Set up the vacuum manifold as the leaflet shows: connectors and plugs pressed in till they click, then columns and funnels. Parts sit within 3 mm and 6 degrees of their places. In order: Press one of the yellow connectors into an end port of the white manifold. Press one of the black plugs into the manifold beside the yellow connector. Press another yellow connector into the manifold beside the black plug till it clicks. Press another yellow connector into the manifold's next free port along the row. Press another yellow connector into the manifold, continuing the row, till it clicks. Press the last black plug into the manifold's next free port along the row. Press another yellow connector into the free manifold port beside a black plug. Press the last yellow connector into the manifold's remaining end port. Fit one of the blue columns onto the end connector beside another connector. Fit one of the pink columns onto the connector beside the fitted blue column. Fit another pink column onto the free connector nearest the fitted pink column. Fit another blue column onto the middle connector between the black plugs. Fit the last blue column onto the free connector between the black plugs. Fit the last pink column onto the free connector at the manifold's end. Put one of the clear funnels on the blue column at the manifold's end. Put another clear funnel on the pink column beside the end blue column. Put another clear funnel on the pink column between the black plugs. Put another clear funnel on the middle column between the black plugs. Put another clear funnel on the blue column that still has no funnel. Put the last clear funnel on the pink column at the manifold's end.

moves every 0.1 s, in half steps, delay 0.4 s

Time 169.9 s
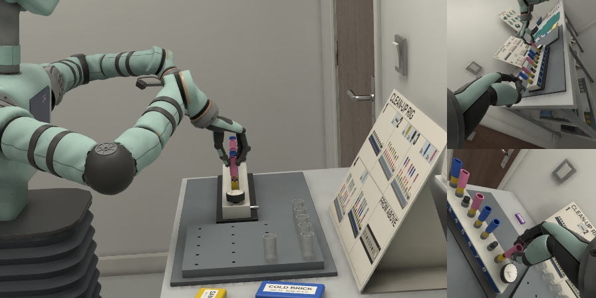C515 R499610640505600505595494530009t513528605i521552606m505548605e443589565 L472607737516597480438526574000t528435580i524408602m505466553e389577800

R499510498
R499506498
R496502497
hold
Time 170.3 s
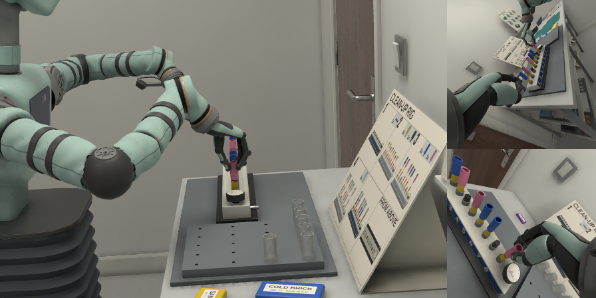C515 R499613640505600506595494530009t513528605i521552606m505548605e442591565 L472607737516597480438526574000t528435580i524408602m505466553e389577800

hold
R499498498t502508498m500498499
R501496497t501503500i500498500m500499500
Rt500499500i500501500m500501500
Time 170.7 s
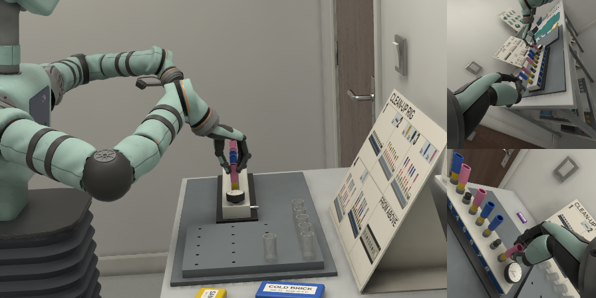C515 R499614640505600506595494530009t513528605i521552606m505548605e442591565 L472607737516597480438526574000t528435580i524408602m505466553e389577800

Rt500499500m500501500
Rt500499500i500502500m500502500
Rt500498500i500503500m500503500
Rt500495500i500505500m500506500
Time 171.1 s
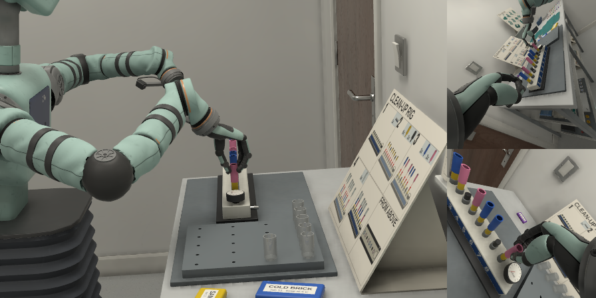C515 R499614640505600506595494530010t513527605i521552606m505549605e442591565 L472607737516597480438526574000t528435580i524408602m505466553e389577800

R497494499t500490500i499509500m500511500
R497484499t500486500i499513500m500515500
R497472495
R501464479t500493499i500506499
R504464458
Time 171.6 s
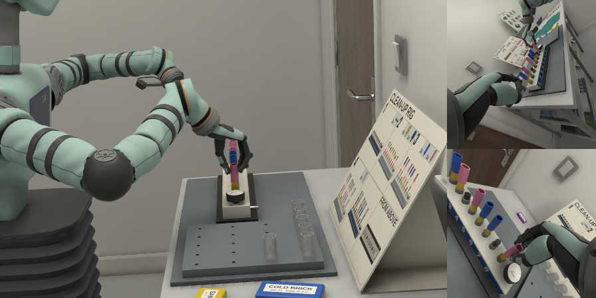C515 R499614640505600506595494530016t513524605i521555606m505552605e442591565 L472607737516597480438526574000t528435580i524408602m505466553e389577800

R509482431498500501500m500501500
R515500411
R516506401499500498500
R516508401
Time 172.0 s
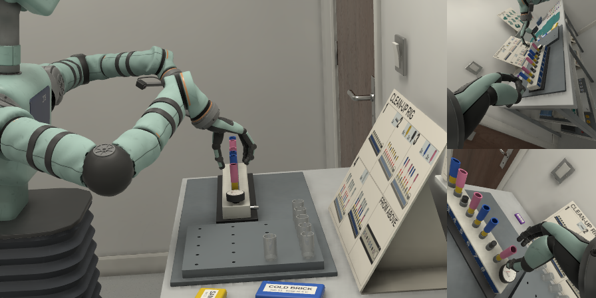C515 R499609638505600506595494530042t513512605i520567606m505566605e442588564 L472607737516597480438526574000t528435580i524408602m505466553e389577800

R515508402e458508463
R516508404
R516510404497502499500
R516510404
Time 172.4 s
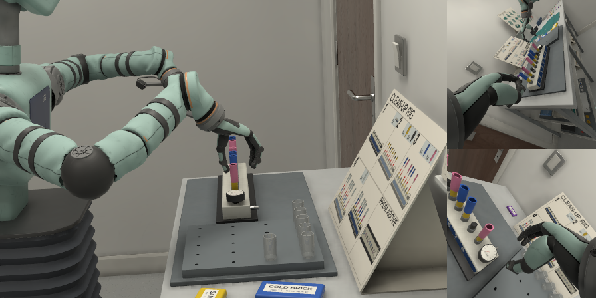C515 R503608620505600505595494530044t513511604i520568605m505567605e434587554 L472607737516597480438526574000t528435580i524408602m505466553e389577800

R517508403497500499500
R516508404
R514508409
R512508419497500499500
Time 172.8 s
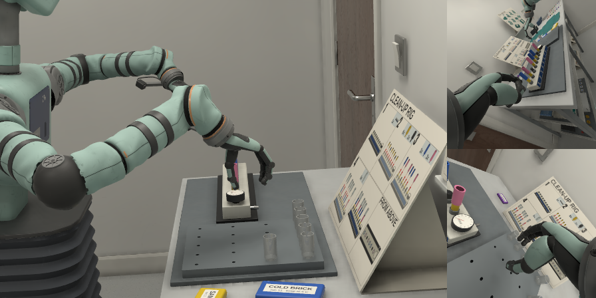C515 R507611595506600504595494529044t513511604i520568605m505567605e423587545 L472607737516597480438526574000t528435580i524408602m505466553e389577800

R510510433
R506514448
R505516469497502499500
R501516484
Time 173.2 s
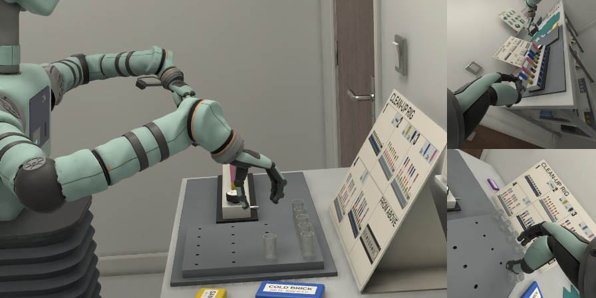C515 R510613577506600504595494530044t513511604i520568605m505567605e419587542 L472607736516597480438526574000t528435580i524408602m505466553e389577800

R499512494499500498500
R497506499
R498502501
R498498501
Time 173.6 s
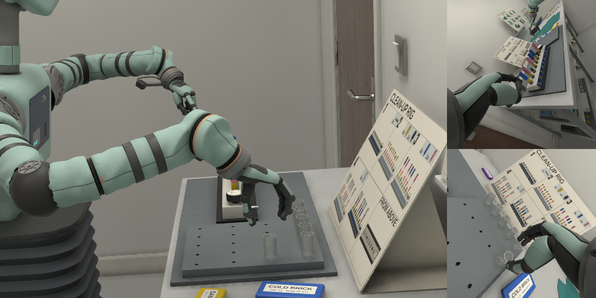C515 R513616565506600503595493530044t513511604i520568605m505567605e418588542 L472607736516597480438526574000t528435580i524408602m505466553e389577800

hold
hold
hold
hold
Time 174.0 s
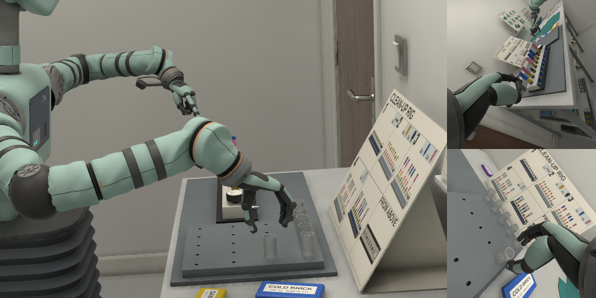C515 R513619564507600502595493530044t513511604i520568605m505567605e417589542 L472607736516597480438526574000t528435580i524408602m505466553e389577800

R496496502
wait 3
R498510501t500505500i500495500m500495500
R499522503
R498524501t500505500m500495500
R497522499t500504500i500496500m500495500
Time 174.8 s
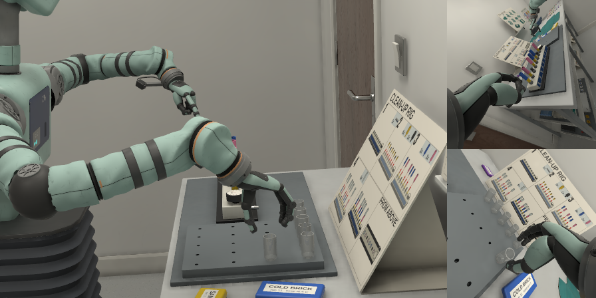C515 R513619564507600502595493530044t513511604i520568605m505567605e417589542 L472607736516597480438526574000t528435580i524408602m505466553e389577800

R497518499t500504500i500496500m500495500
R498512501t500504500i500496500m500495500
R498508501t500504500i500496500m500494500
R498504501t500504500i500496500m500495500
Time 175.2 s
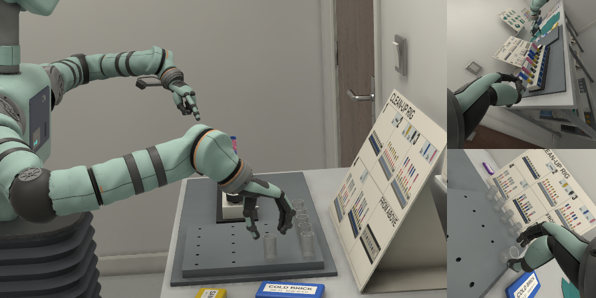C515 R513624565507600502595493530035t513515604i520563605m505562605e417592542 L472607736516597480438526574000t528435580i524408602m505466553e389577800

Rt500504500i500496500m500494500
Rt500504500i500496500m500494500
R497494499t500499500i500496500m500499499
R497490499i500496500m500500499
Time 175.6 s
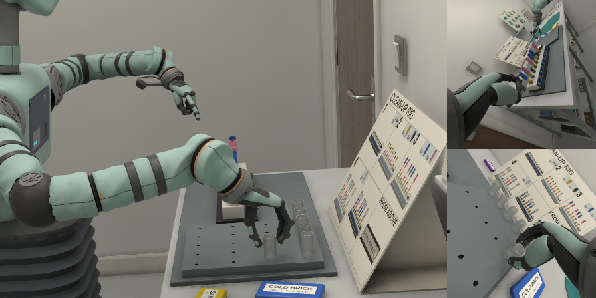C515 R513627565507600502595493530026t513519604i520559605m505557606e417593542 L472607736516597480438526574000t528435580i524408602m505466553e389577800

R497480499i500496500
R497468504
R496454520t500506499i499500499m500498499
R493446541t501510498i499499499m500496499
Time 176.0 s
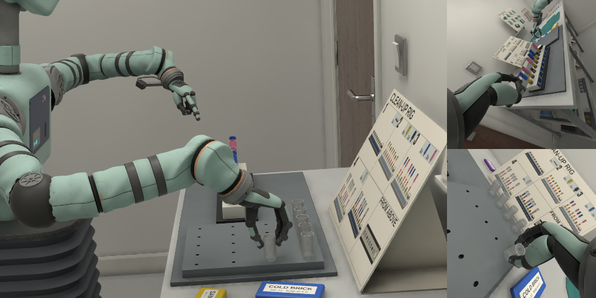C515 R513627565507600502595493530020t513521605i520554605m505553606e417593542 L472607736516597480438526574000t528435580i524408602m505466553e389577800

R490454567t501509498m500497499
R490464589i500497499
R490468598t500507499m500496499
R488468599i500496499e537500526
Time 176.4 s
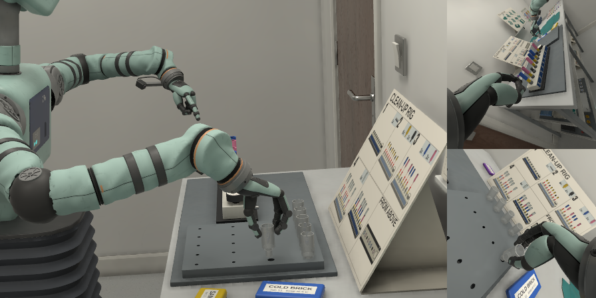C515 R512619568507600502595493530020t513520604i520553605m505553605e418589542 L472607736516597480438526574000t528435580i524408602m505466553e389577800

R488468599i499496499
R488468599t500508498
R487468597
R489468596
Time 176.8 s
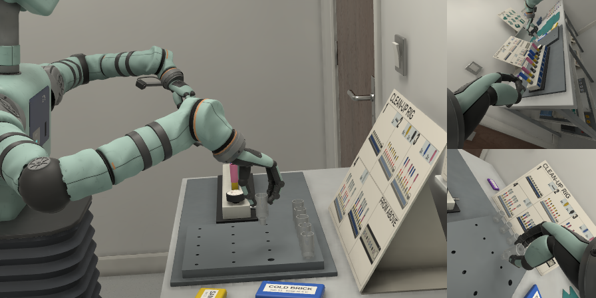C515 R511611587507600502595493529018t513522604i520553605m506552605e424587545 L472607736516597480438526574000t528435580i524408602m505466553e389577800

R490468598
R487470597
R487470597
R487470597
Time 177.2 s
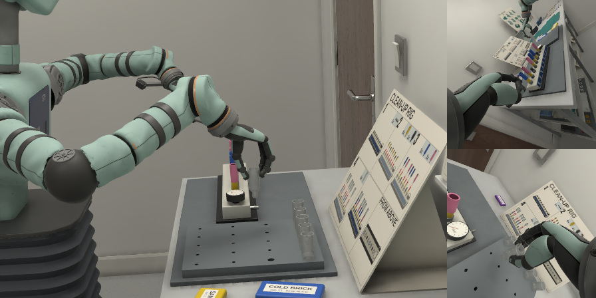C515 R509606607507600502595493529018t513522604i520553605m506552605e431586551 L472607736516597480438526574000t528435580i524408602m505466553e389577800

R488474599
R488482599
R488486599
R486488600e534492584
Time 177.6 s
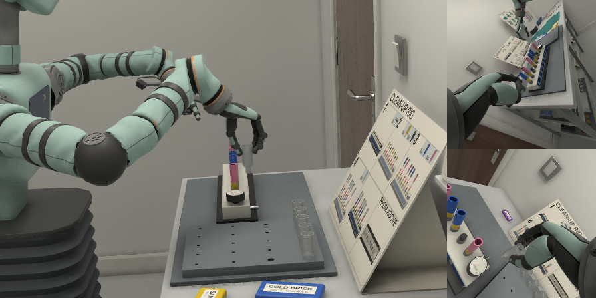C515 R507600629507600502595493529018t513522604i520553605m506552605e442582563 L472607737516597480438526574000t528435580i524408602m505466553e389577800

R486488600
R488490599
R488490599m499495498
R487488597
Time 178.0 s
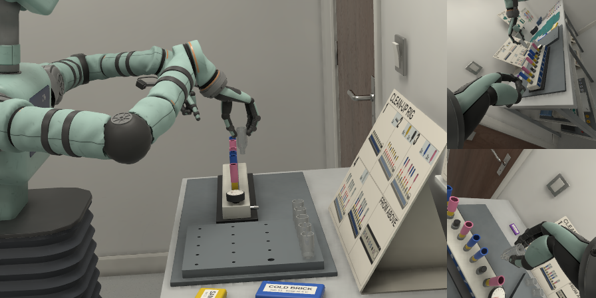C515 R504596652507600502595493529018t513522604i520553605m506552605e452577579 L472607737516597480438526574000t528435580i524408602m505466553e389577800

R487490593
R488490586
R490492571
R491494555
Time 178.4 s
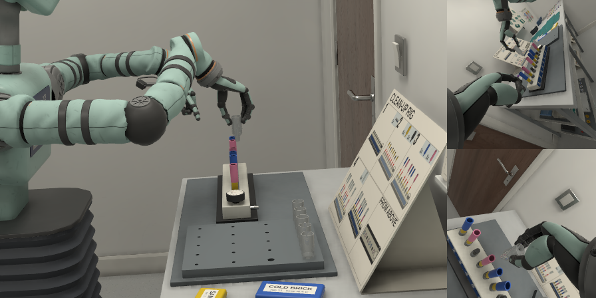C515 R502594675506600502595493529018t513522604i520553605m506552605e457574598 L472607737516597480438526574000t528435580i524408602m505466553e389577800

R492500539
R495504527
R498506514
R497506504
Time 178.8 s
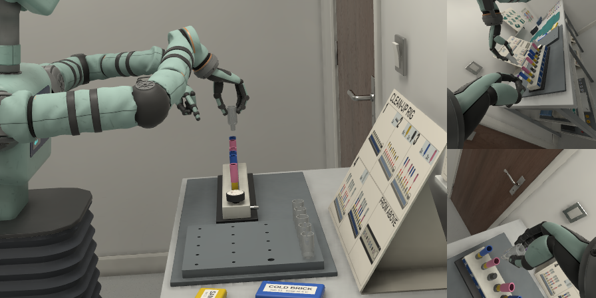C515 R500593695506600502595494530018t513522604i520553605m505552605e457570616 L472607737516597480438526574000t528435580i524408602m505466553e389576800

hold
hold
hold
hold
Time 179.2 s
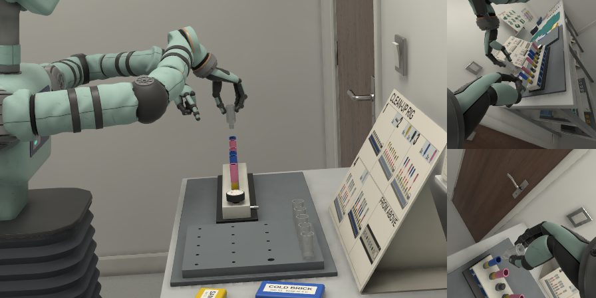C515 R499594702506600502595493530018t513522604i520553605m505552605e456570623 L472607737516597480438526574000t528435580i524408602m505466553e389576800

hold
hold
R497496495
hold
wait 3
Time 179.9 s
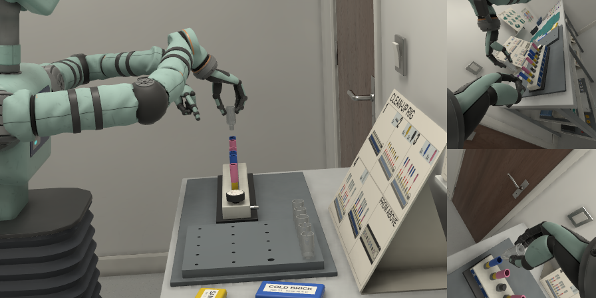C515 R500595702507600502595493530018t513522604i520553605m505552605e456570623 L472607737516597480438526574000t528435580i524408602m505466553e389576800

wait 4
R497506499497500499500
R497514499496500500500
R499514498494500501500
R498512496
R496508497497500499500
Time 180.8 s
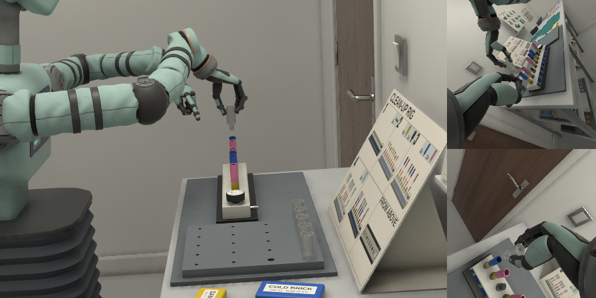C515 R500595702507600502595493530018t513522604i520553605m505552605e456570623 L472607737516597480438526574000t528435580i524408602m505466553e389576800

R496508497
R497512499
R497514499t499507499i500497500m500495498
R497510499
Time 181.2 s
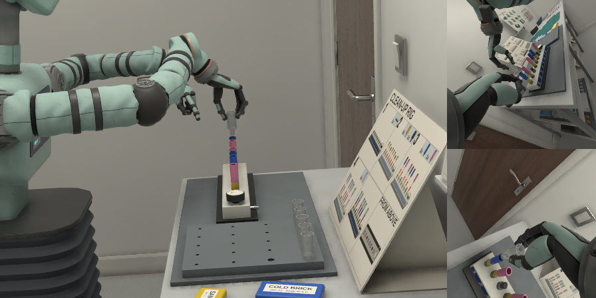C515 R500598702506600498595494530018t513522604i520553605m505552605e456572624 L472607737516597480438526574000t528435580i524408602m505466553e389576800

R497506499
R496502497t500507499i500498499m500496498
R496500497t500505499i500499499m500497498
R498500496t500506498
